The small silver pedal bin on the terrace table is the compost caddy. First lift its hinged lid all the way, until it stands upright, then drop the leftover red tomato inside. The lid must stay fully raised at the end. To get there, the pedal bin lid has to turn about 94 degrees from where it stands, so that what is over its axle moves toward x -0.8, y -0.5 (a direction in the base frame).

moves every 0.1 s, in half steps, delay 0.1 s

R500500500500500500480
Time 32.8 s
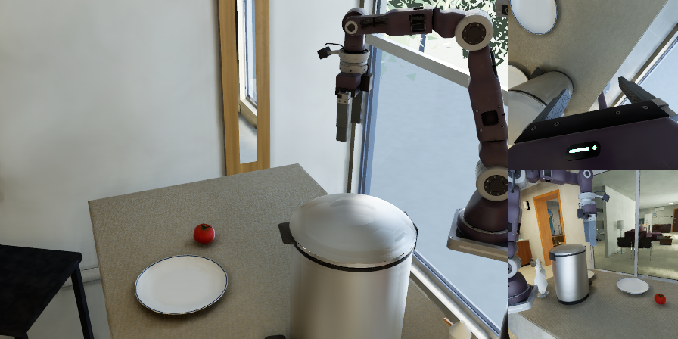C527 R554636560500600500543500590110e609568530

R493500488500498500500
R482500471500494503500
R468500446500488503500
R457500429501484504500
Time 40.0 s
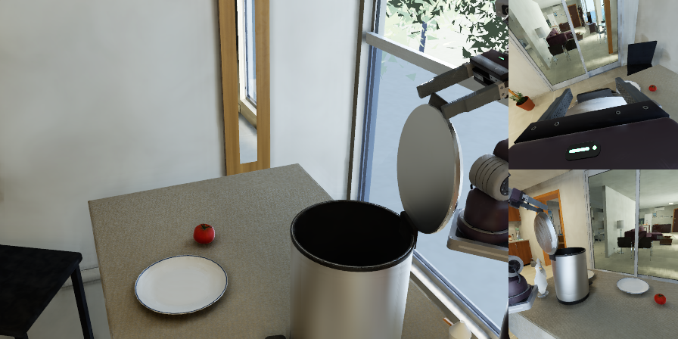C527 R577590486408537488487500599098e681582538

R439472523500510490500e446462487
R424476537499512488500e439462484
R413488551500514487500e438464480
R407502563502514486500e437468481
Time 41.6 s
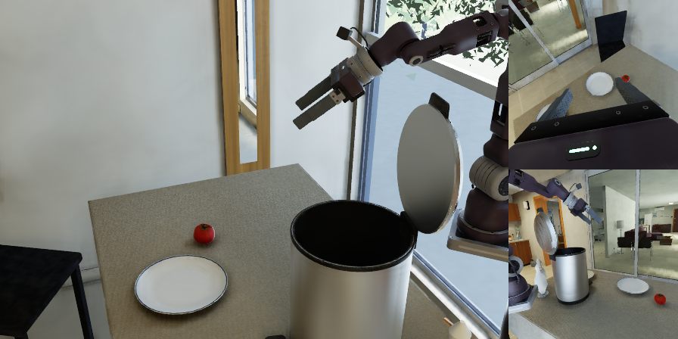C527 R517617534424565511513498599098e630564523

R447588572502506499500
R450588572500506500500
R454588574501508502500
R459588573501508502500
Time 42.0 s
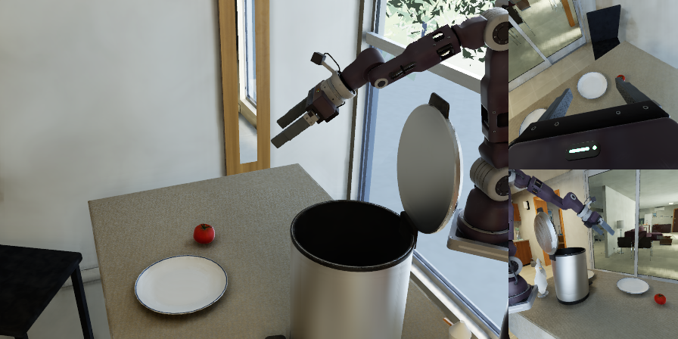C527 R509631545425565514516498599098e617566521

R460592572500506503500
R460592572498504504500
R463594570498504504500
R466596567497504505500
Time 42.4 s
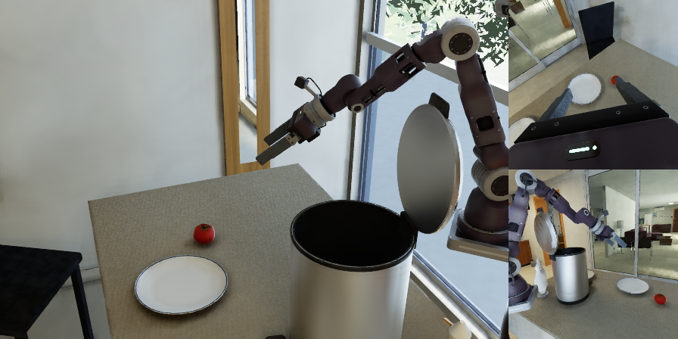C527 R500649559425564516520498598098e600571523

R466598567497504505500
R467598564496502508500
R467598562496502508500
R467600562497502510500
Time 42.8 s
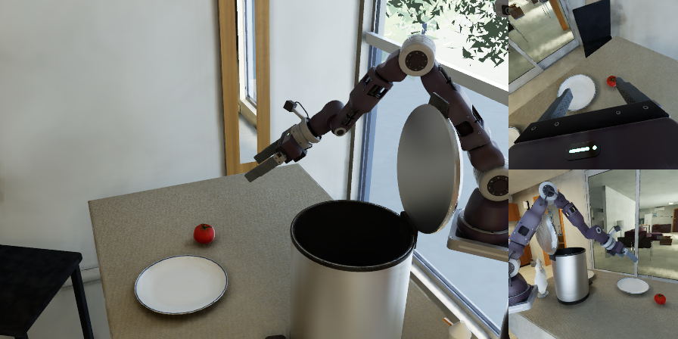C527 R493670573423561516522502598098e579584534

R466600560499504508500
R466600560499504508500
R465602556502504509500
R463604550502506509500
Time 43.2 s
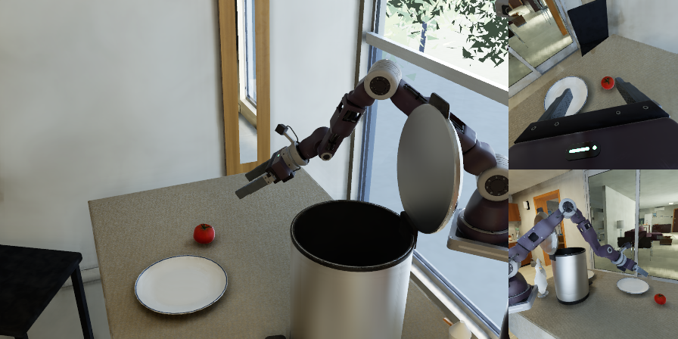C527 R486690584420557517523504597098e565602544

R458606543505508509500
R455606540505510509500
R453602534506510511500
R454596529507510509500
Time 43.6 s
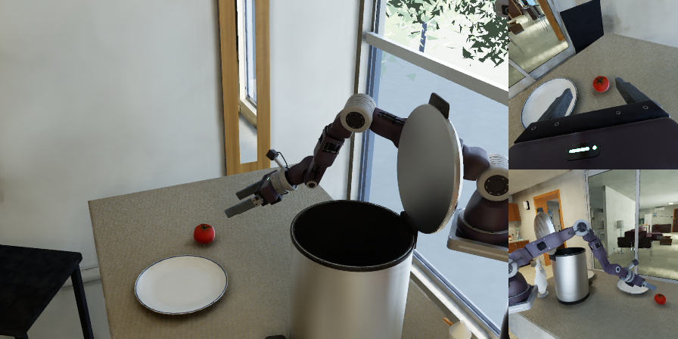C527 R478707591418553522527503596098e557618546

R459582522506508508500
R462566517505506506500
R470546514504504505500
R479530509
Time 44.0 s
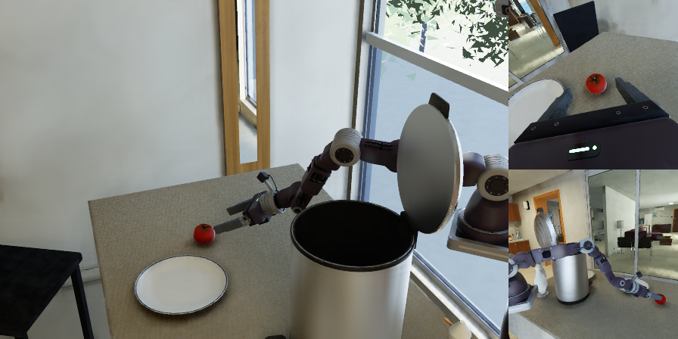C527 R470722595417548527531501595098e552640546

R491514505501502502500
hold
R499500498
hold
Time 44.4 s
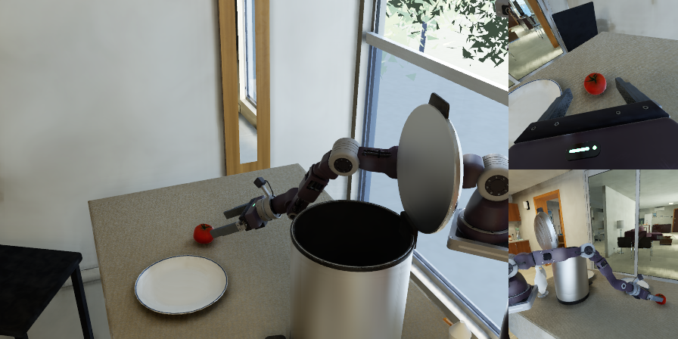C527 R468725596417547528532500595098e551646546

hold
R491508505500502500500
R479518509
R468526515500502500500
R464530516500502500500
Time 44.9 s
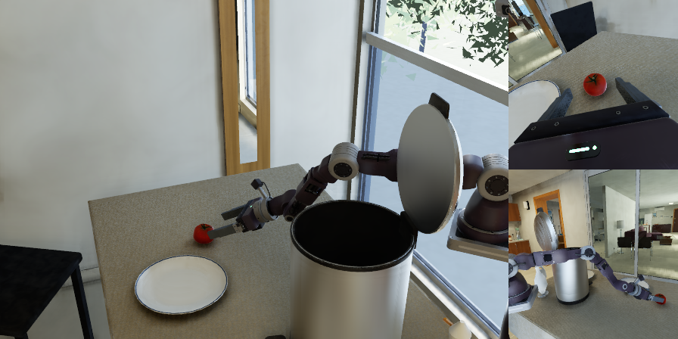C527 R465728597417547529533500594098e551652547

R461532515
R463532514500502500492
R466528512
R472522510501500502484
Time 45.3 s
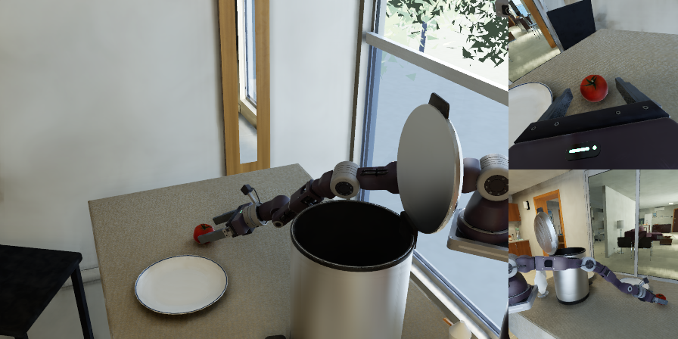C527 R458733600417548530534500594096e553663548

R481516505
R489510506
R495504504
hold
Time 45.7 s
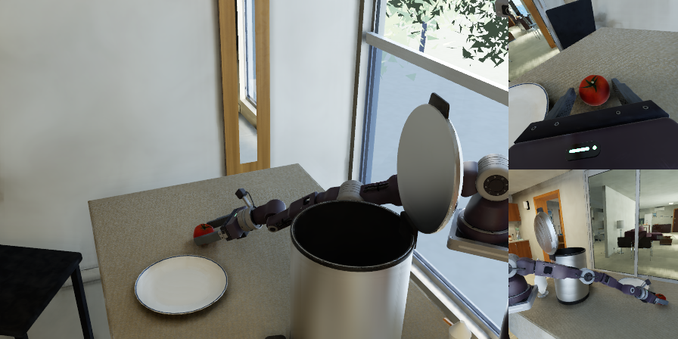C527 R455736601417547530534500594082e557677550

R498500501500500500500
hold
hold
hold
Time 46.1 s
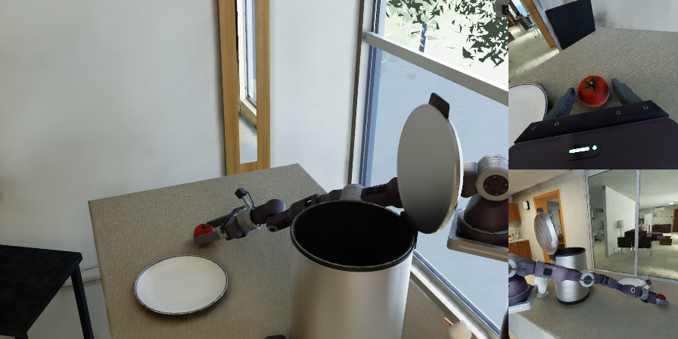C527 R455736601417547530534500594082e559680550

R500500500500500500474
hold
hold
hold
hold
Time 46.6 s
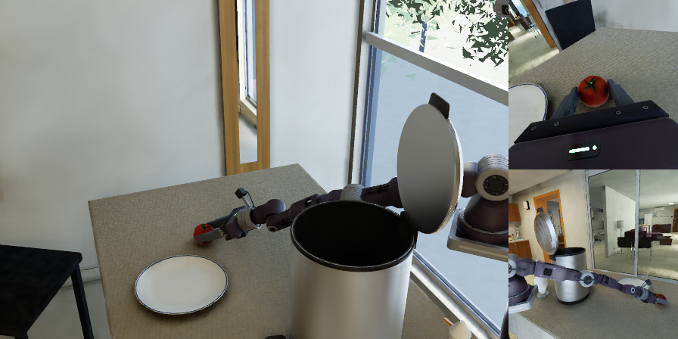C527 R455736601417547530534500594063e559680550

hold
hold
R500500500500500500494
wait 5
R499496498499500498500
R499488496498500494500
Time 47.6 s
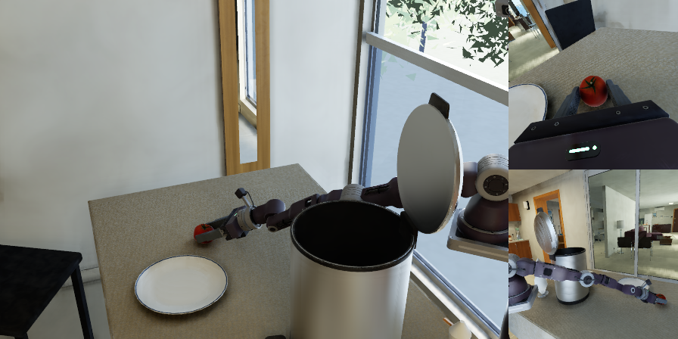C527 R455736601417547530534500594059e558679550

R500476490494500489500
R505464483493500485500
R510454474491500482500
R514450469491498482500
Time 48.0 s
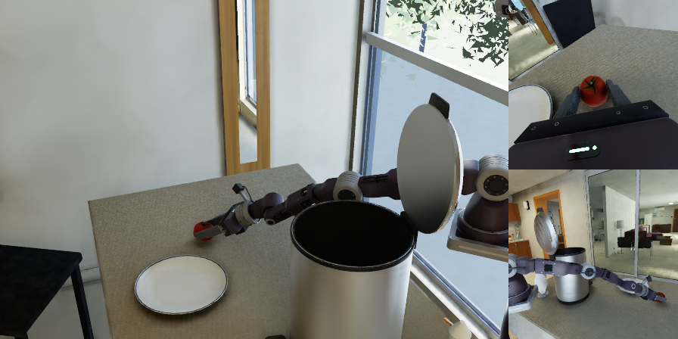C527 R455732600420553529534501594059e555668550

R515454468490498485500
R512464473494498489500
R508478484495498494500
R502492493
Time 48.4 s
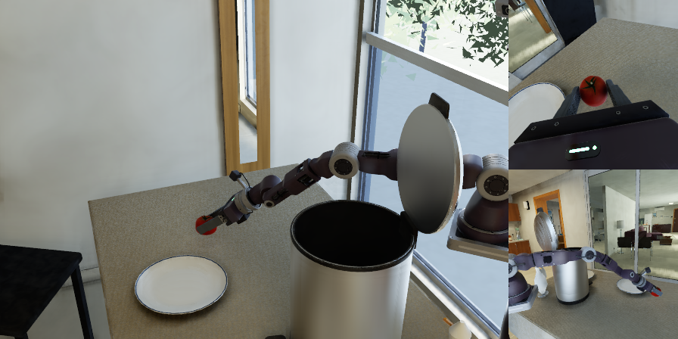C527 R458724594425562526534502594059e552649549

hold
hold
hold
R507486489499500496500
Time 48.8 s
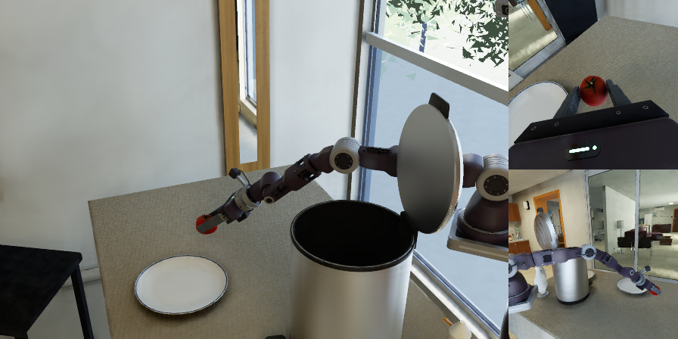C527 R458723593426563524533503594059e552647550

R513470477497500492500
R521450463494498489500
R528440452492496486500
R535428442489496483500
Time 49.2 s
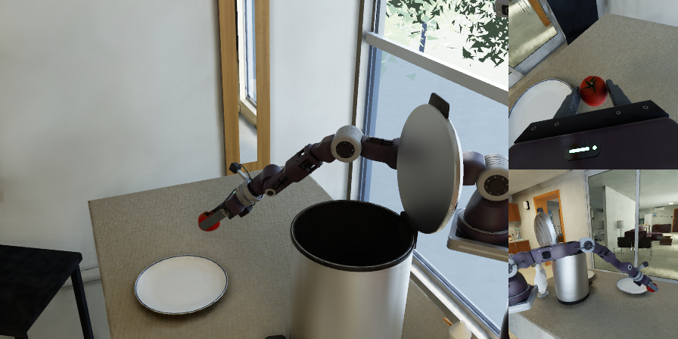C527 R461717589429567522533503594059e552638548

R541420432488496481500
R544416427486494483500
R547416424486494483500
R549418426488494484500
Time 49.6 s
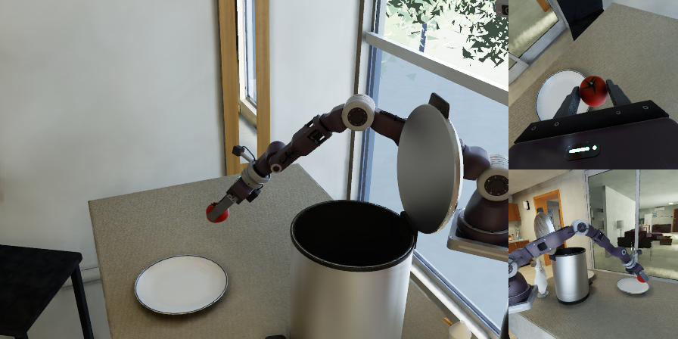C527 R469701576436576515531507595059e557617544

R550416422489494483500
R552420423489494483500
R553420422489494486500
R555422424489496486500
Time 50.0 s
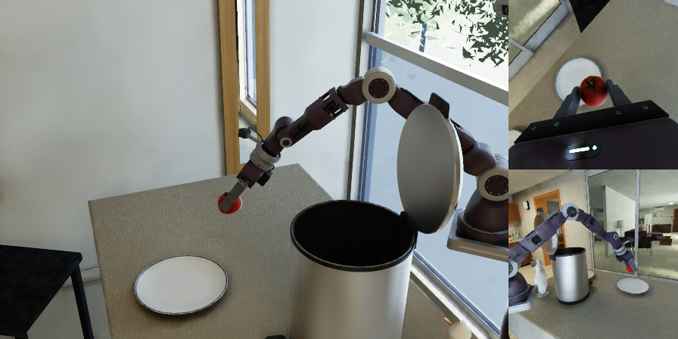C527 R479686562444582508528510595059e566600540

R555422424489496486500
R555422421490494485500e555442482
R558424421490494487500
R557426424490494487500
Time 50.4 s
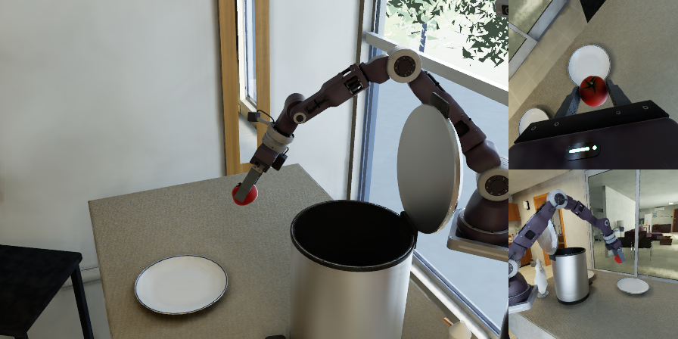C527 R491669546452588500526514596059e579584535

R558426421490496487500
R559428420492494486500
R561432419492494486500
R564434419490494487500
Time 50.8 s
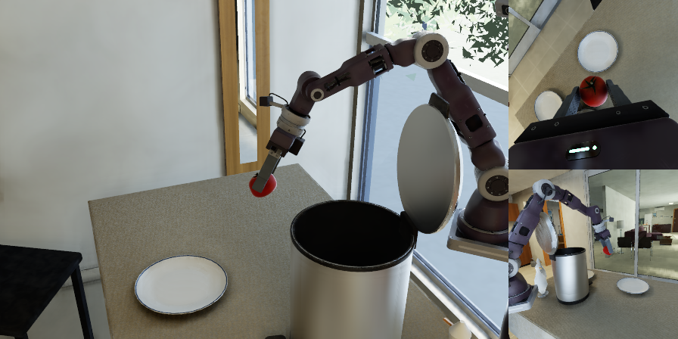C527 R501657533458591495524517595059e587578531

R566438415489494486500
R569444413489494486500
R567452414490494485500
R562464420492494486500
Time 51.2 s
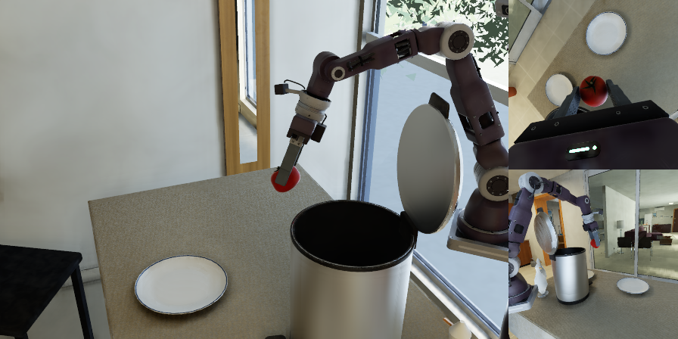C527 R514645517466593487523521595059e597572527

R554476429492494486500
R542486444491496489500
R532494460494498492500
R518498478496498495500
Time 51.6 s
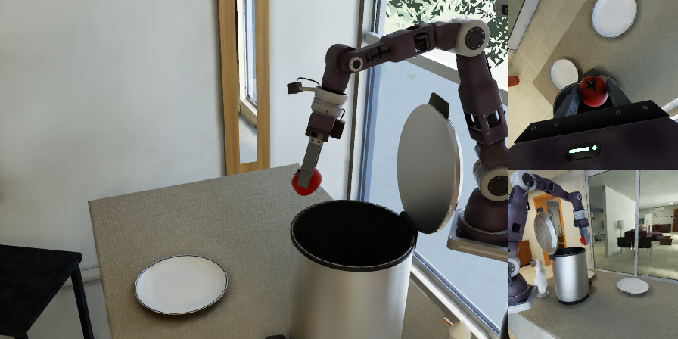C527 R523641504473595482521524595059e602570523

R507500489
R500500497
hold
hold
R512500486499500496500
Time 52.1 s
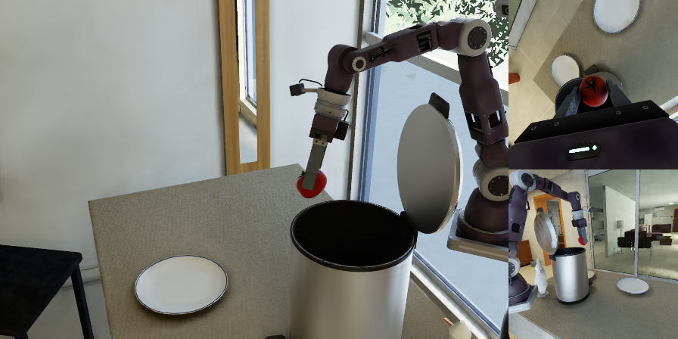C527 R525641502475595481521525595059e603569523

R523502471498500491500
R534514453499498486500
R539532446498498481500
R536556446497498480500
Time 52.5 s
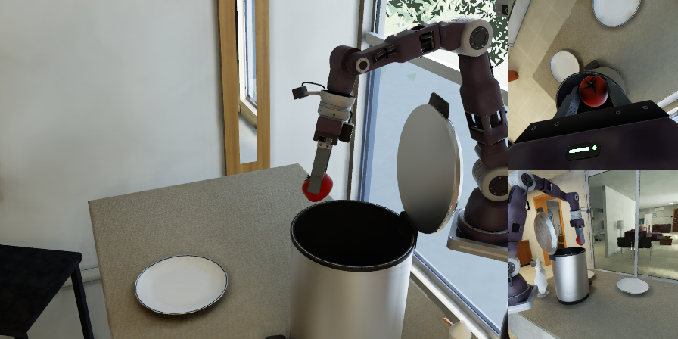C527 R529643496481596480522524595059e602570521

R530574451497498477500
R519588462497498477500
R510590471498498478500
R508586478499498483500
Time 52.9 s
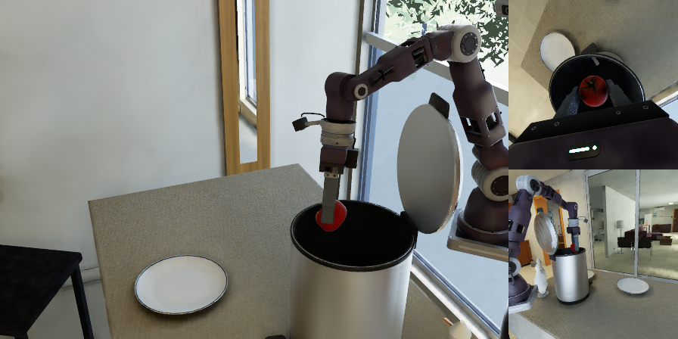C527 R534655488494598479524522595059e596572519

R506574482500500487500
R505556491501500492500
R503542495501500494524
R502522499
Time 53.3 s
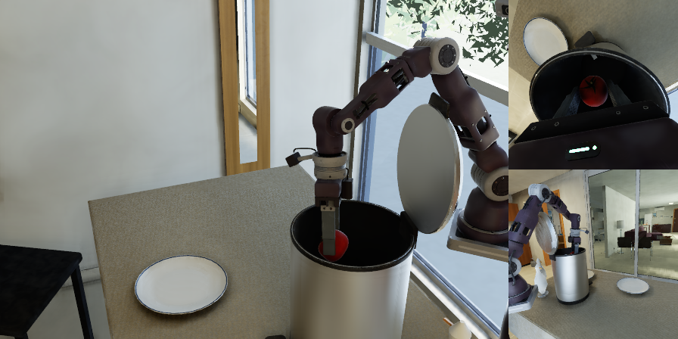C527 R536670485504598479526519595059e586578517

R500508500
R500500500
hold
hold
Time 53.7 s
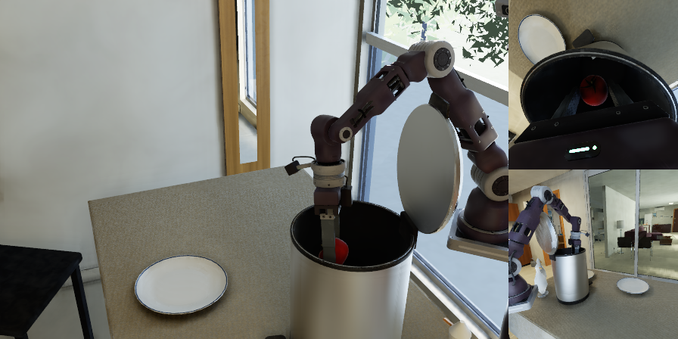C527 R536673485505598479526519595073e585579517

hold
hold
hold
hold
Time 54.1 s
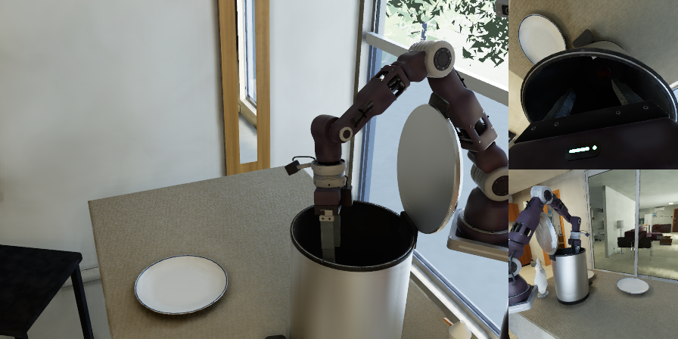C527 R536673484505598479526519595083e585579517

hold
hold
R500482503500500503500
R497460505499500506500
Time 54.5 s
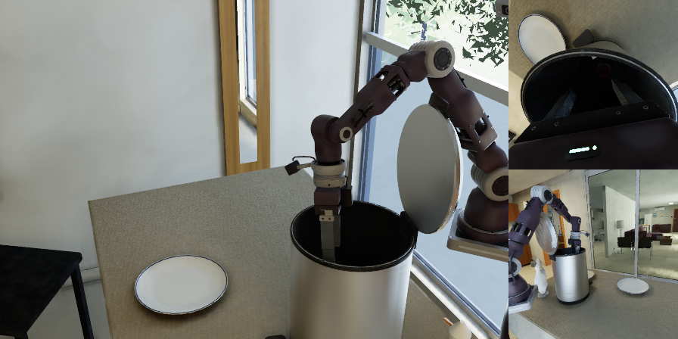C527 R536673484505598479526519595083e585579517

R495436509499500508500
R493422513499500511500
R493404521500502516500
R491394525500502520500
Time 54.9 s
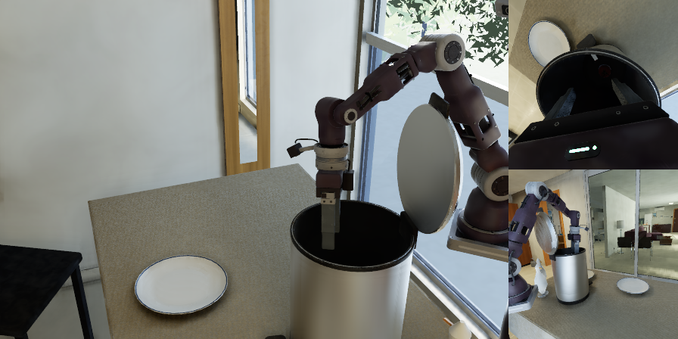C527 R535662486500598479525521595083e591575518

R484394535502502522500
R475400545503502523500
R465420553503502520500
R462440553504502518500
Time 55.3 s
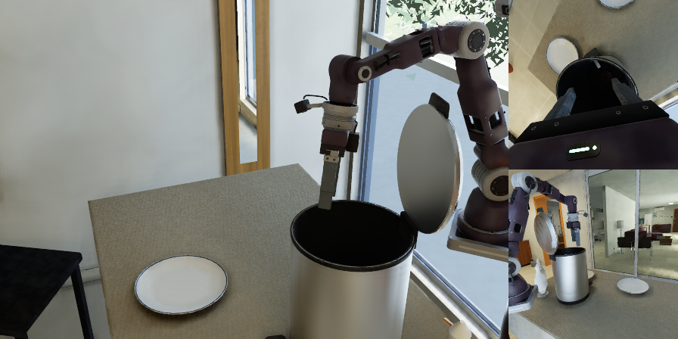C527 R532642492486597479523524594083e602570520

R465464546503502513500
R472480535501500512500
R483494521
R493498511
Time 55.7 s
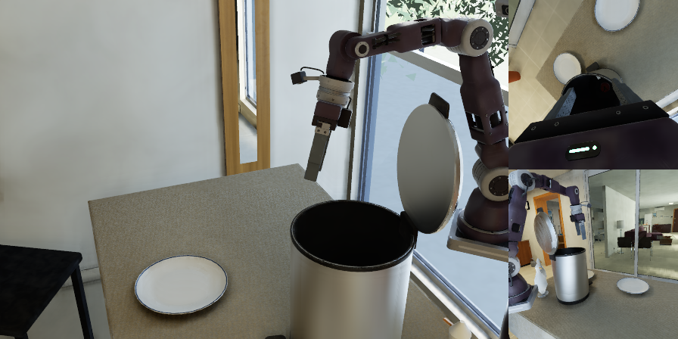C527 R525634502476595481521525595083e604569522

hold
hold
hold
hold
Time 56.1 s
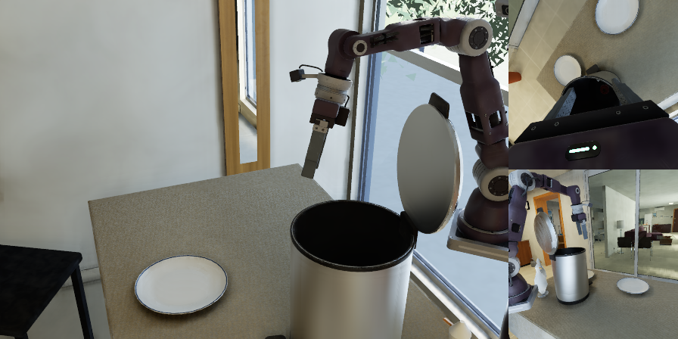C527 R525633502475595481521525595083e604569523

hold
hold
hold
hold
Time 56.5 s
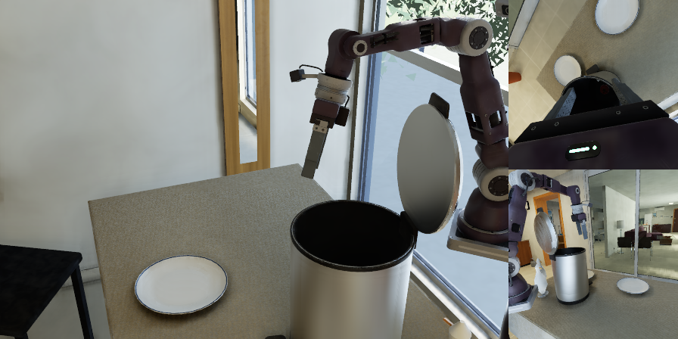C527 R525633502475595481521525595083e604569523

hold
hold
hold
hold
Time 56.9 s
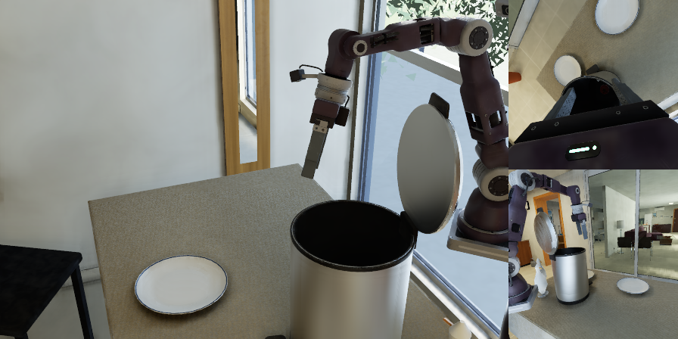C527 R525633502475595481521525595083e604569523

done
